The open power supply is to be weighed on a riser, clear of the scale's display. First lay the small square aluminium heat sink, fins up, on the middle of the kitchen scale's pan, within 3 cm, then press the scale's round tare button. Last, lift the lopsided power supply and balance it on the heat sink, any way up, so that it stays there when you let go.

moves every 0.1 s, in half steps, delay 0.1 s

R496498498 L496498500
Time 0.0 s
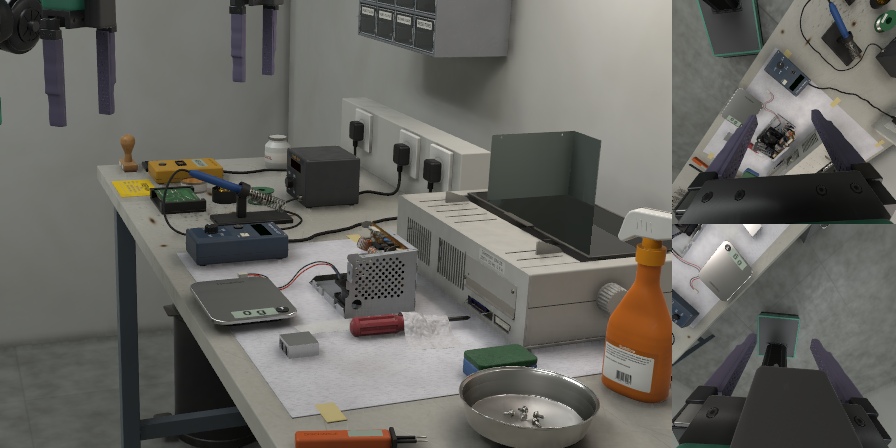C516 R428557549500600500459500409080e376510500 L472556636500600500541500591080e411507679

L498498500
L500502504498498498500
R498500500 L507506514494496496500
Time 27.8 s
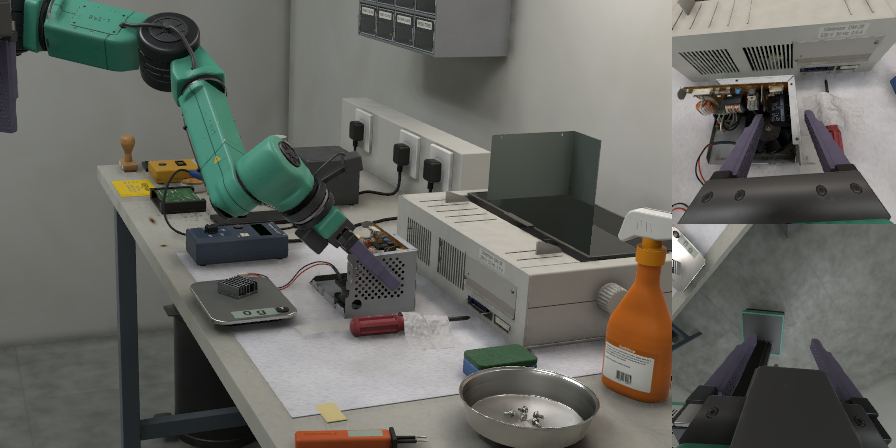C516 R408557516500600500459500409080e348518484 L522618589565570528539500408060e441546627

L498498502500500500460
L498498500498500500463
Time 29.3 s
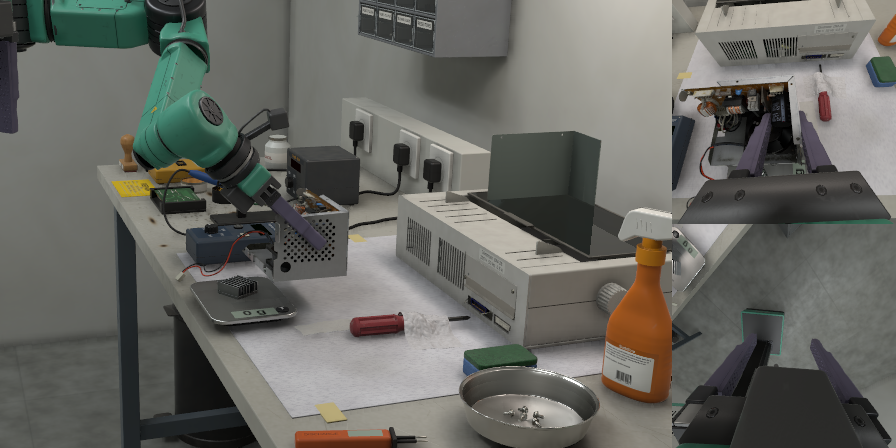C516 R409557516500600500459500409080e347518484 L495603584565571527539499408036e442536637

L417502486
L425506488
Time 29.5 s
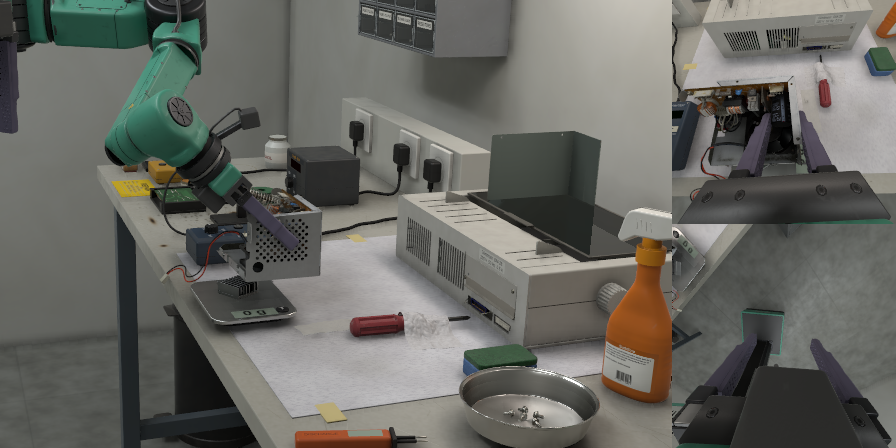C516 R409557516500600500459500409080e347518484 L484603582565571527539499408036e442537636

L443508490e502504476
L464508495
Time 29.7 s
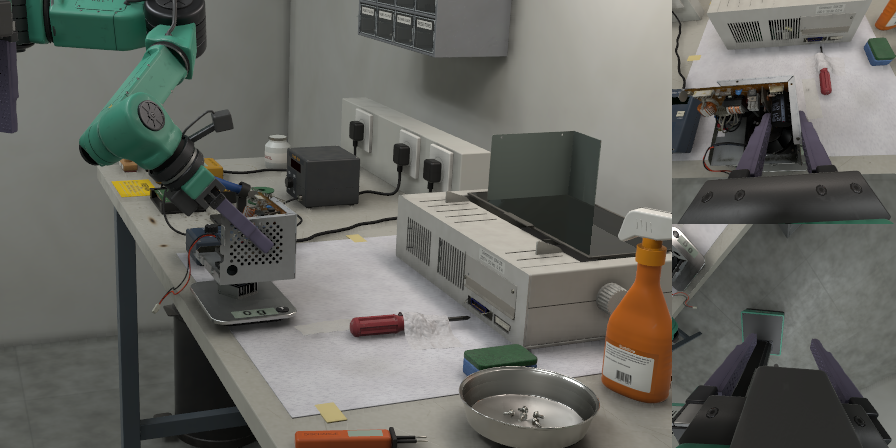C516 R408557516500600500459500409080e347518484 L478604581565571527539499408036e442537635

L482502497
hold
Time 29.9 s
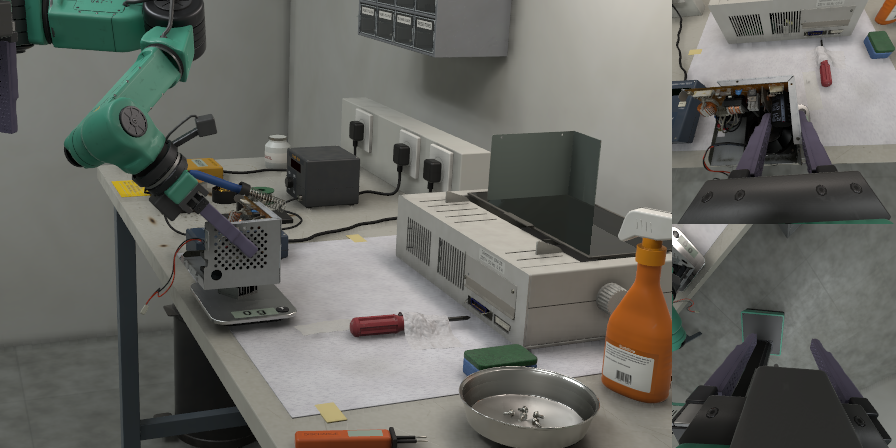C516 R409557516500600500459500409080e348518484 L474606580565571527539499408036e442537634

hold
L496494502504500500500
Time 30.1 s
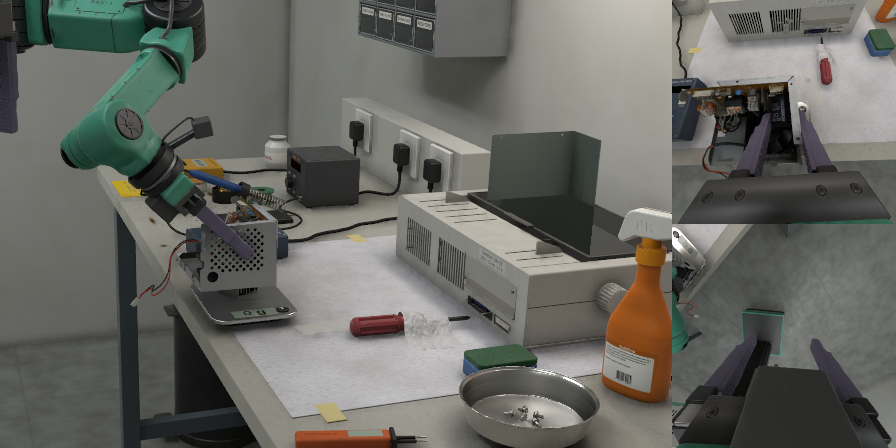C516 R409557516500600500459500409080e348518484 L473606580565571527539499408036e442538633

hold
hold
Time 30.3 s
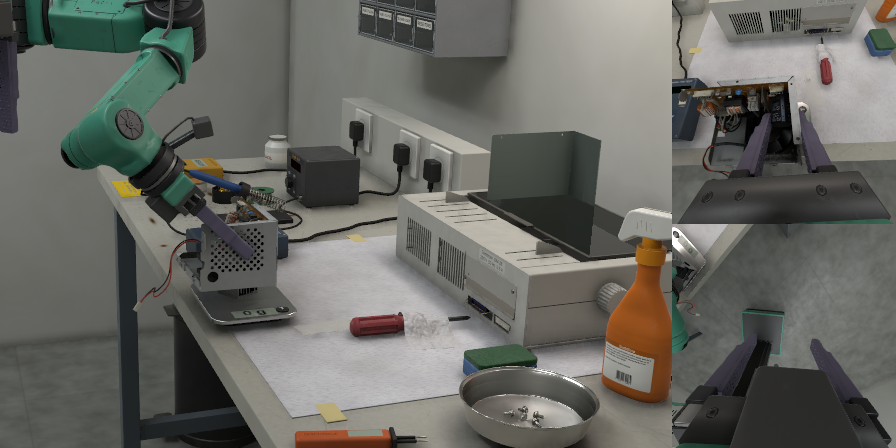C516 R409557516500600500459500409080e348518484 L473606580565571527539499408036e442538633

hold
hold
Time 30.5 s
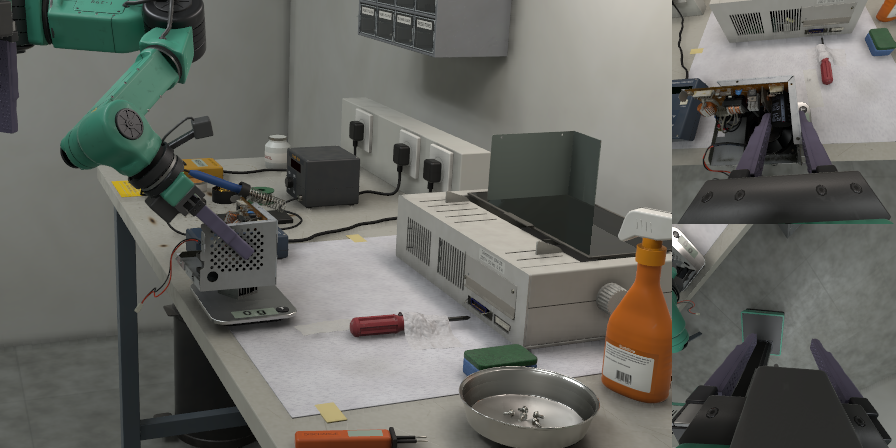C516 R409557516500600500459500409080e348518484 L473606580565571528539500408036e442537633

hold
hold
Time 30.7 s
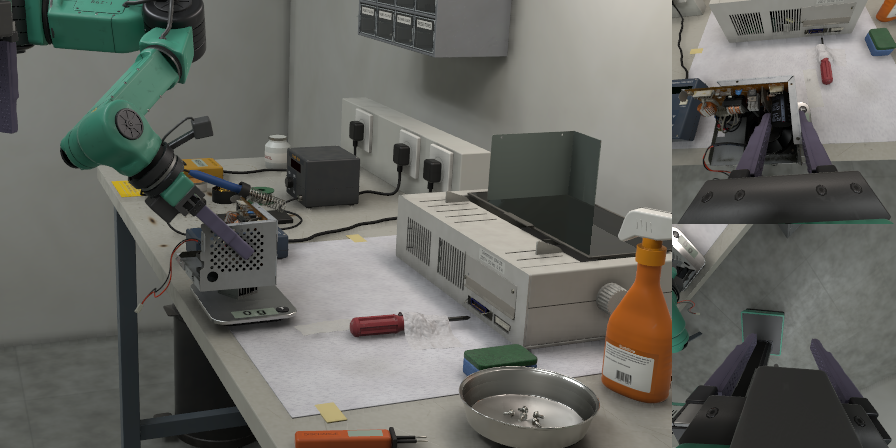C516 R409557516500600500459500409080e348518484 L473606580565571527539500408036e442537633

L498498502
L498502502
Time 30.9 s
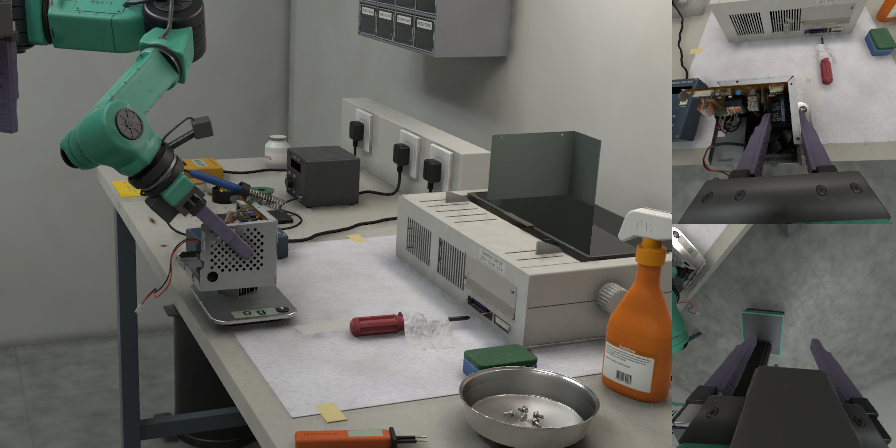C516 R409557516500600500459500409080e347518484 L473606580565571527539500408036e442537633

L496506504
L496508504
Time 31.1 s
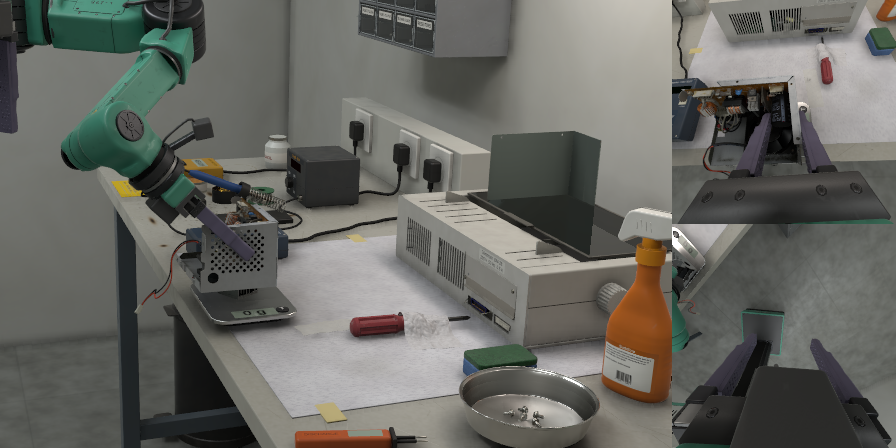C516 R409557516500600500459500409080e347518484 L473607580565571527539500408036e442538633

L498506502
L498502502
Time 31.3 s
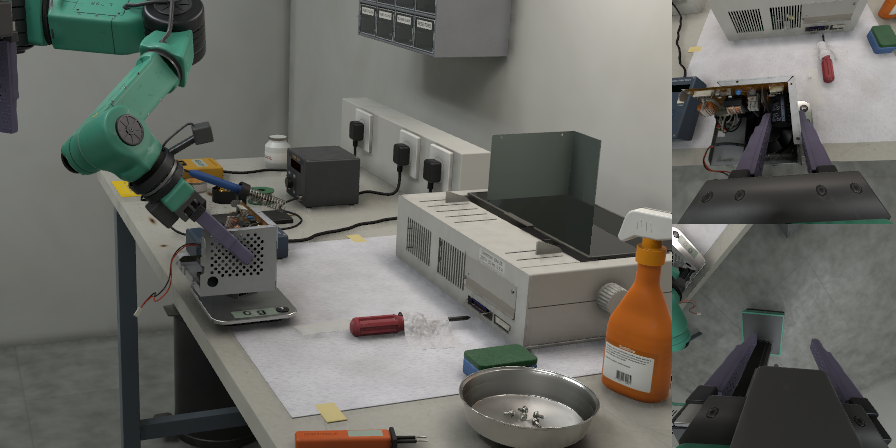C516 R409557516500600500459500409080e347518484 L473608580565571527539500408036e442539633

hold
hold
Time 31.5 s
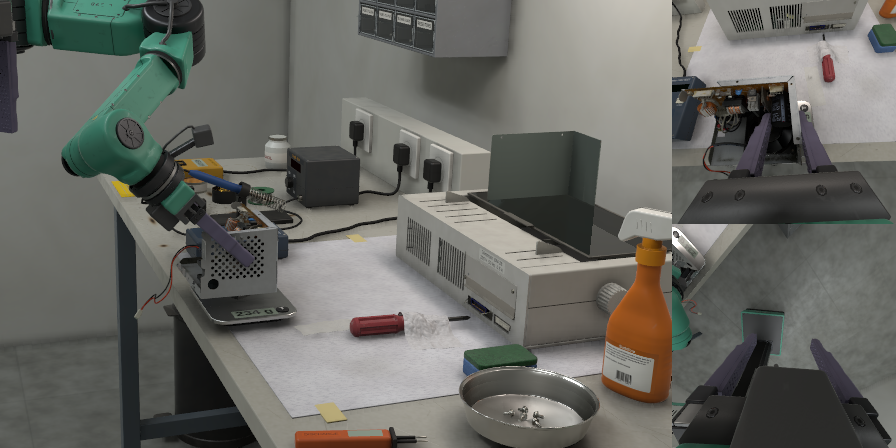C516 R408557516500600500459500409080e348518484 L473609580565570528539500408036e442539632

hold
hold
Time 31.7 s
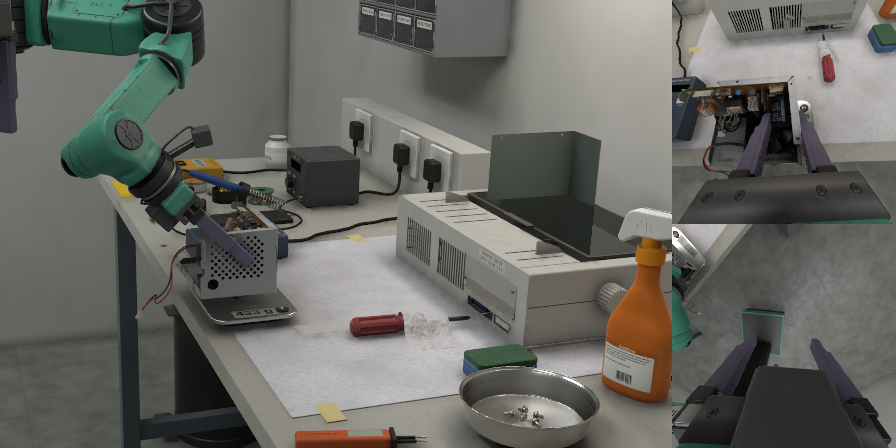C516 R408557516500600500459500409080e348518484 L473609580565570528539500408036e442539632

L498502502498500500540
L498502502498500500540
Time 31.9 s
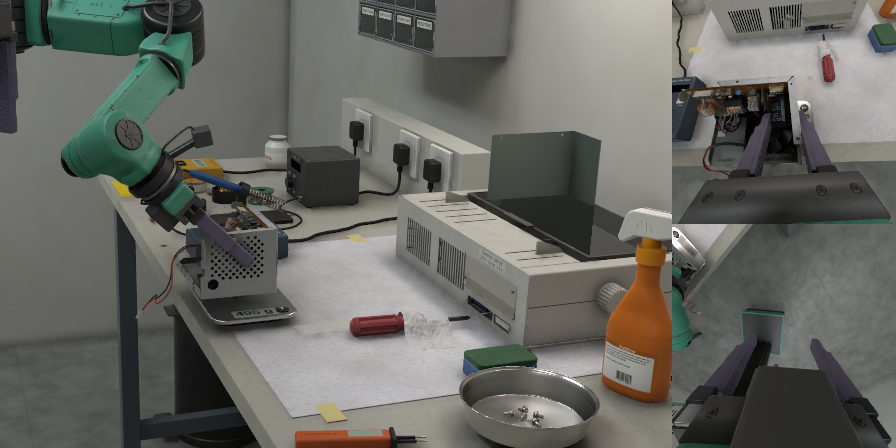C516 R408557516500600500459500409080e348518484 L473609580565570528539501408036e442539632

L498502502498500500540
L500500502498500500529
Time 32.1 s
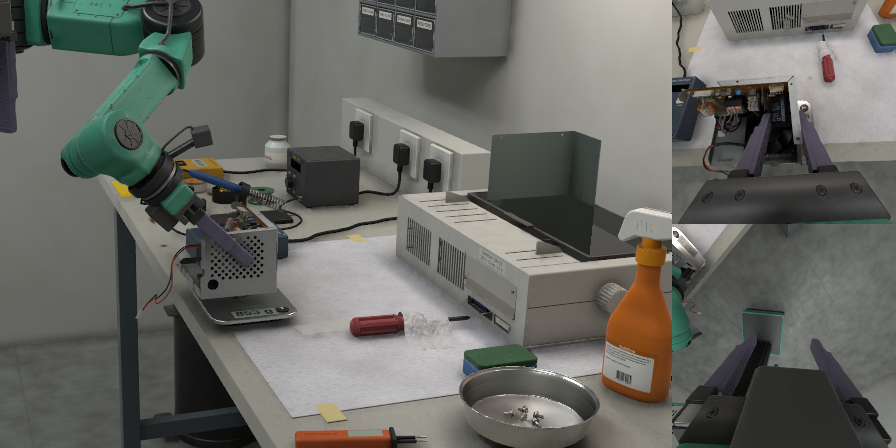C516 R408557516500600500459500409080e348518484 L473609580565570528539500408051e442539632

hold
L498498502500500500500
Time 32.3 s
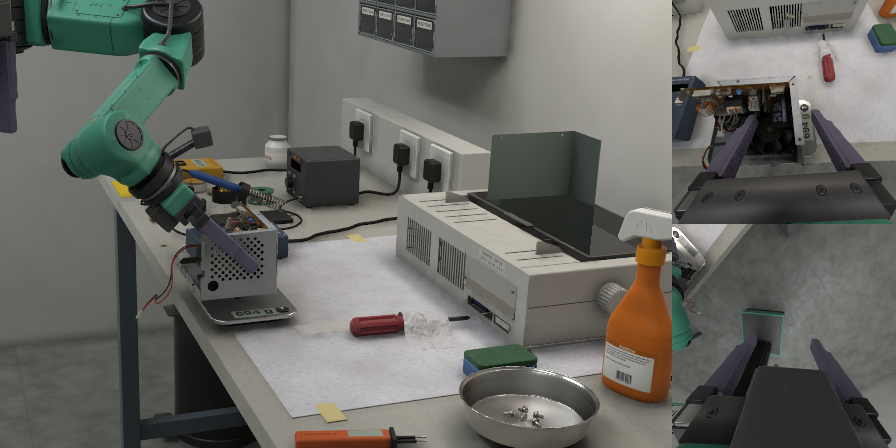C516 R408557516500600500459500409080e348518484 L473609581565570528539500408080e442539633

L496496500
L492484499
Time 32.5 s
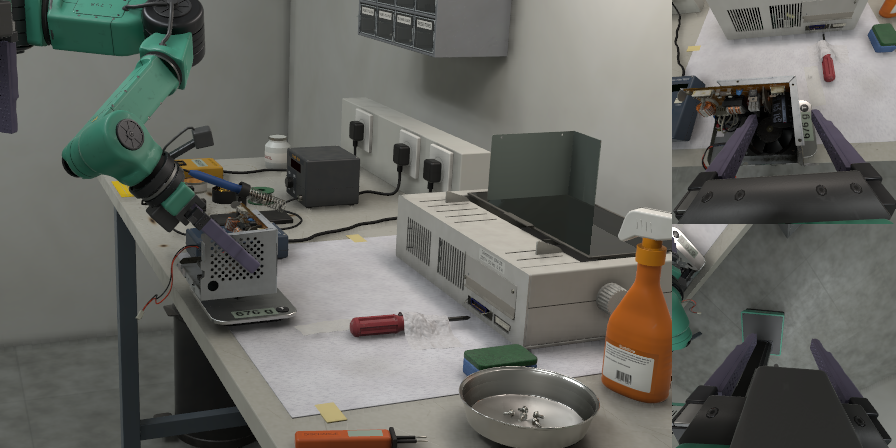C516 R409557516500600500459500409080e348518484 L473609581565570528539500408080e442539633

L488468497
L481444493
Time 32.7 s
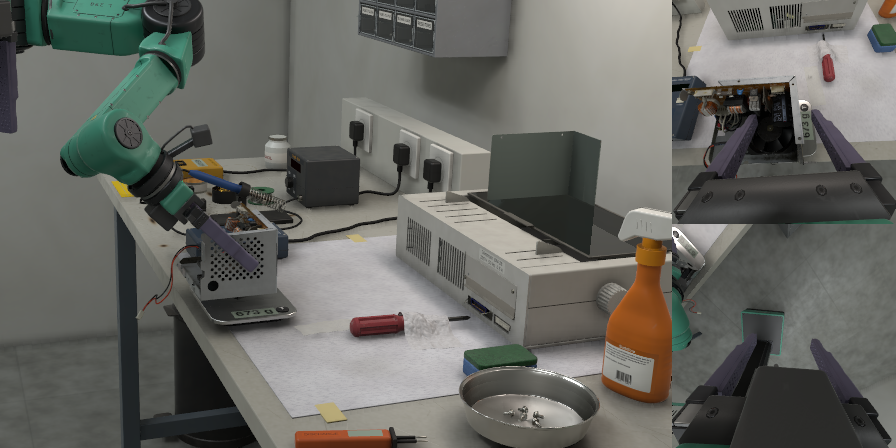C516 R408557516500600500459500409080e348518484 L473608580565570528539500408080e442539633

L475424492
L479412494e498450500
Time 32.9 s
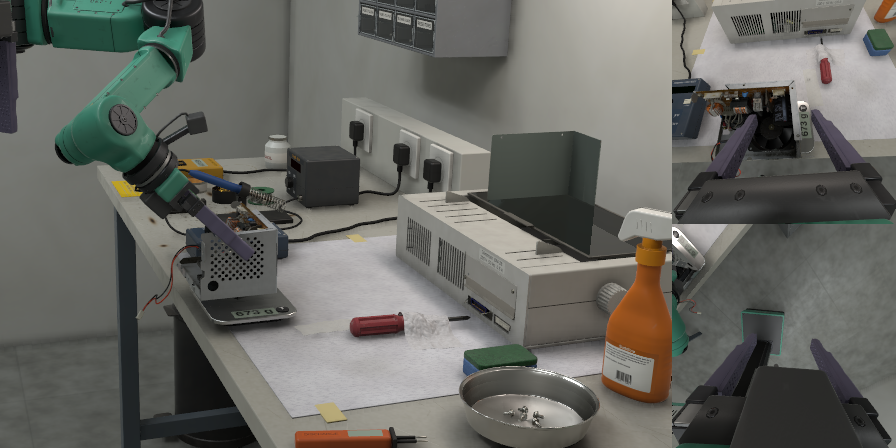C516 R408557516500600500459500409080e348518484 L471602579565570527539500408080e442537633

L488412499e492424495
L496430500e490430497
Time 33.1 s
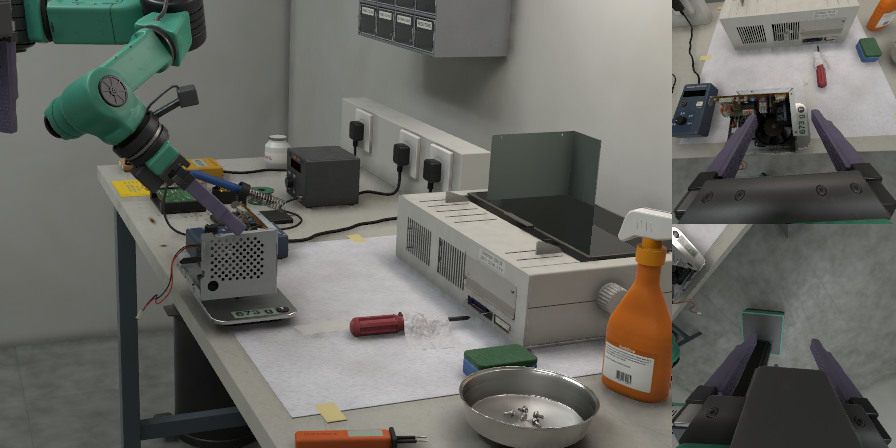C516 R408557516500600500459500409080e348518484 L469593578566570527539500408080e442532633

L498454502e492460499
L500478502
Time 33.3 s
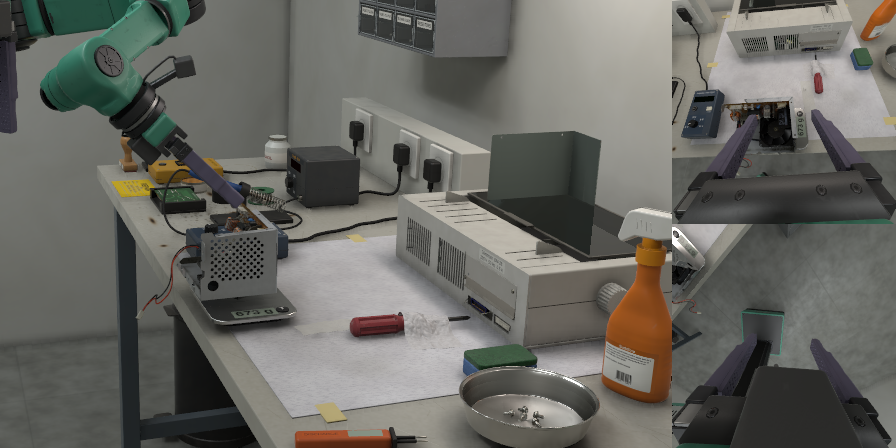C516 R408557516500600500459500409080e348518484 L468585578566570527539500408080e440523633

hold
L500498502
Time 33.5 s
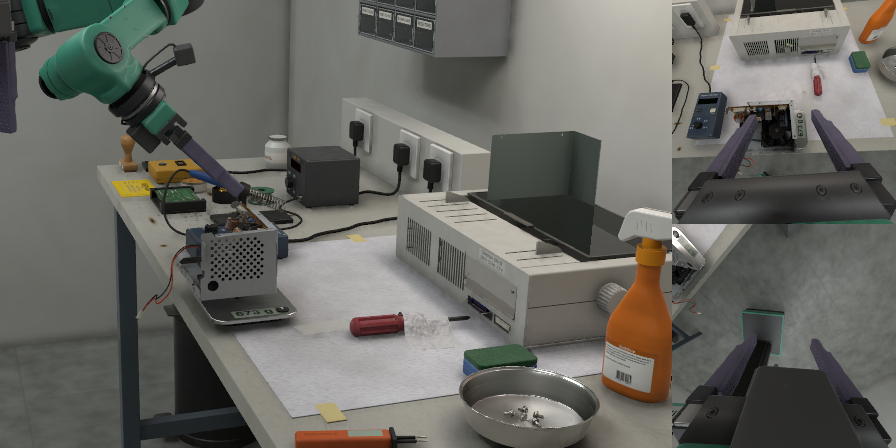C516 R408557516500600500459500409080e348518484 L468583578565570527539500408080e440522633

L498498502
hold
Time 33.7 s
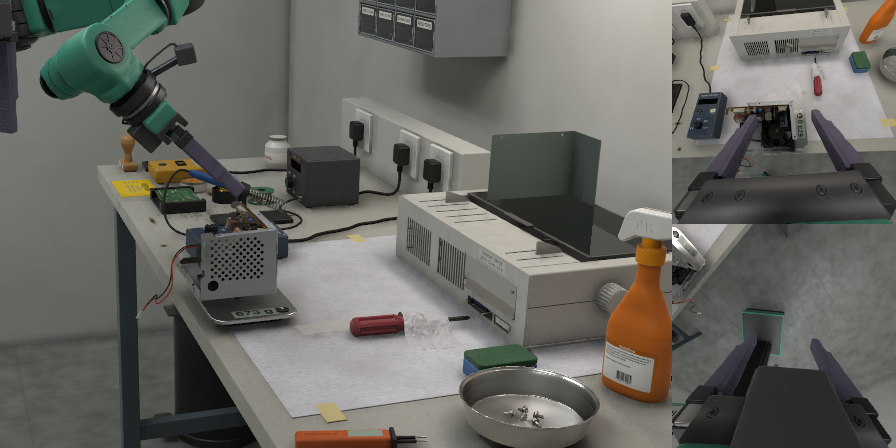C516 R409557516500600500459500409080e348518484 L468583578565570528539500408080e440522633

hold
hold
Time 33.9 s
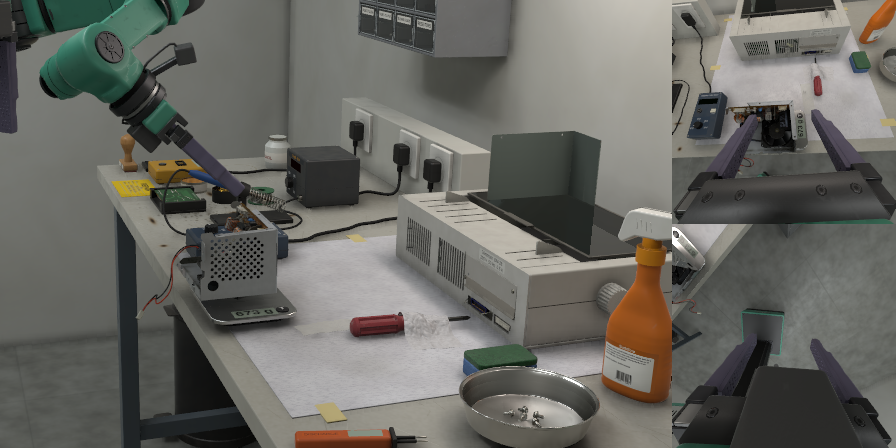C516 R408557516500600500459500409080e348518484 L468583578565570528539500408080e440522633

hold
hold
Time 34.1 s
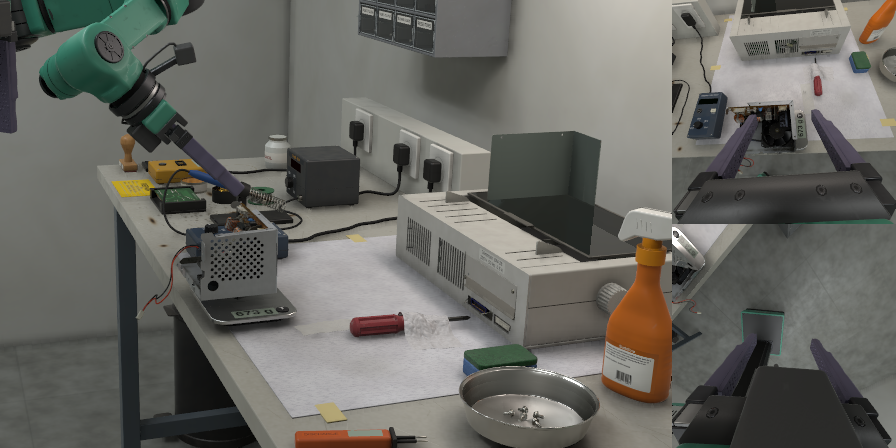C516 R408557516500600500459500409080e348518484 L468582578565570528539500408080e440522633

hold
hold
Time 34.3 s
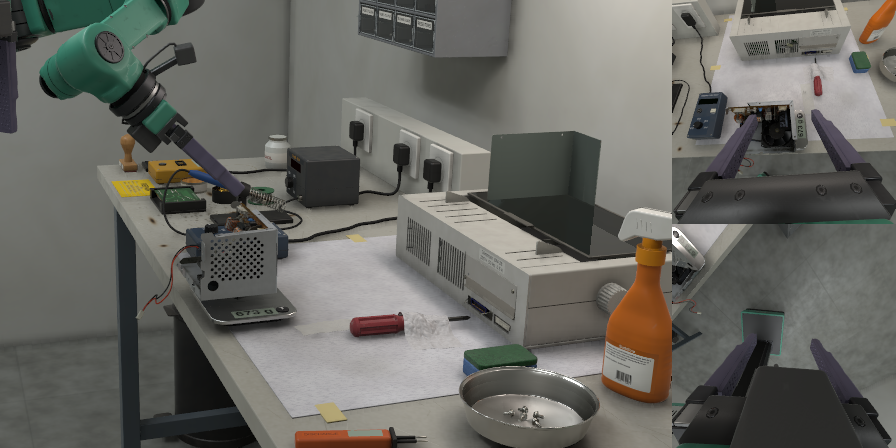C516 R408557516500600500459500409080e348518484 L468583578565570528539500408080e440522633

done
